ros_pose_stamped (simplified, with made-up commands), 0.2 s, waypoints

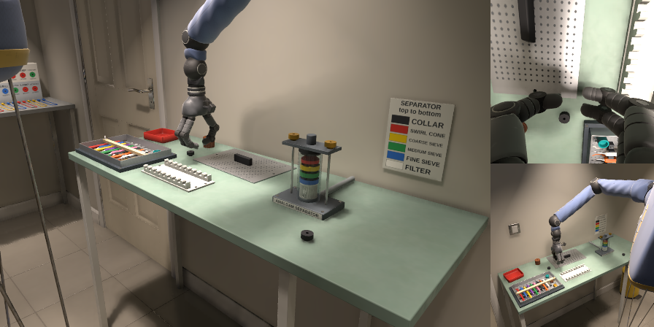R 751 -328 907, 1 -1 -100, -78 63 -1, 30, tips 0 -27 158, 15 25 160, -15 25 160. Base. Camera -481 -652 1267, 94 12 -32, 13 -99 0
pose: {position: {x: 0.7513, y: -0.3279, z: 0.9069}, orientation: {x: -0.430, y: 0.903, z: -0.004, w: 0.001}}
gripper: {position: 0.0300}
thumb: {thumb_x: 0.0000, thumb_y: -0.0274, thumb_z: 0.1583}
index: {index_x: 0.0152, index_y: 0.0251, index_z: 0.1603}
middle: {middle_x: -0.0152, middle_y: 0.0251, middle_z: 0.1597}
base: {forward: 0.0000, left: 0.0000, turn_left: 0.000}

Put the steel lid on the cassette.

pose: {position: {x: 0.7432, y: -0.3885, z: 0.9050}, orientation: {x: -0.425, y: 0.905, z: -0.003, w: 0.001}}
thumb: {thumb_x: 0.0000, thumb_y: -0.0269, thumb_z: 0.1583}
index: {index_x: 0.0152, index_y: 0.0252, index_z: 0.1604}
middle: {middle_x: -0.0152, middle_y: 0.0247, middle_z: 0.1596}
